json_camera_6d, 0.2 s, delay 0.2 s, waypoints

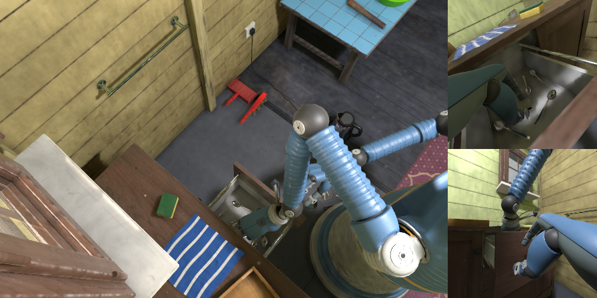R 341 226 1577, -53 78 32, -79 -32 -52, 40, tips 26 29 198, 27 121 200, 11 70 119, -19 65 107. L 118 334 1635, -4 23 97, 87 -47 15, 15, tips 27 -47 197, 29 -102 199, 11 -72 101, -19 -69 90. Camera 2270, -4 -38 -93
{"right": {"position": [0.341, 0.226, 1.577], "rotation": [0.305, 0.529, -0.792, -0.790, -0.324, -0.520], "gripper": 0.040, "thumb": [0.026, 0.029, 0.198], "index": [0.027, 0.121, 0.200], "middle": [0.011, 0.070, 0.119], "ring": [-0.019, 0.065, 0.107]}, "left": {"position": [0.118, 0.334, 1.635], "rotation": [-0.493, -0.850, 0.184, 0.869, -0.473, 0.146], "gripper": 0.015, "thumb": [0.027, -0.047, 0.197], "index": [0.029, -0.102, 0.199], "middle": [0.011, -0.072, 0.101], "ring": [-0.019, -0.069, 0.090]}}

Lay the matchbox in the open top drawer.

{"right": {"position": [0.342, 0.228, 1.578], "rotation": [0.310, 0.529, -0.790, -0.793, -0.316, -0.522], "gripper": 0.039, "thumb": [0.027, 0.030, 0.198], "index": [0.026, 0.122, 0.200], "middle": [0.011, 0.070, 0.120], "ring": [-0.019, 0.065, 0.107]}, "left": {"position": [0.114, 0.349, 1.655], "rotation": [-0.495, -0.849, 0.184, 0.868, -0.473, 0.150], "gripper": 0.000, "thumb": [0.028, -0.053, 0.196], "index": [0.030, -0.094, 0.198], "middle": [0.011, -0.072, 0.101], "ring": [-0.019, -0.069, 0.090]}}
